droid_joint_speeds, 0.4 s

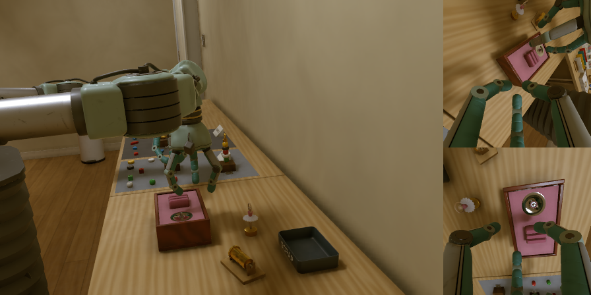R joints 92 26 -92 85 -124 108 82, 558 -127 115, 1 0 -100, -54 84 -1, 65, tips 0 -41 147, 35 20 146, -35 20 146. L joints 79 22 -72 60 -98 102 -106, 577 40 138, -23 -63 -74, -25 -70 67, 21, tips 0 18 147, 16 -10 147, -16 -9 147. Torso joints 325. Camera 186 -919 453, 47 84 -28, 86 -51 -6

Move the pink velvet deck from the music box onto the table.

[0.00, -0.03, 0.00, 0.14, -0.01, 0.00, 0.02, 0.54, 0.000, 0.000, 0.000, 0.000, 0.000, 0.000, 0.000, 0.000, 0.000, 0.00, 0.00, 0.00, 0.00, 0.00, 0.00, 0.00, 0.85, 0.000, 0.000, 0.000, 0.000, 0.000, 0.000, 0.000, 0.000, 0.000, 0.000]
